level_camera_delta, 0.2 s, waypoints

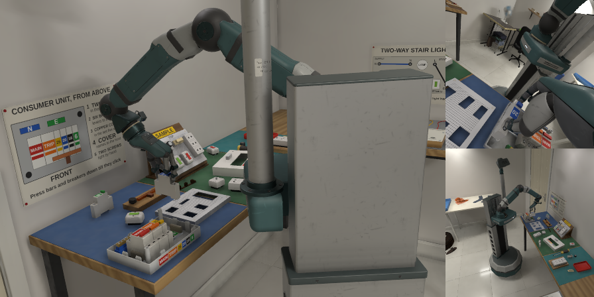R -188 419 1080, 9 99 14, 84 0 -54, 24, tips 17 19 124, 16 72 125, 7 45 63. Base. Camera 586, -2 31 95, 100 6 0

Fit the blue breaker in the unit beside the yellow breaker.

R500500501500500500485t500533490i504467488m500500500 B458500500
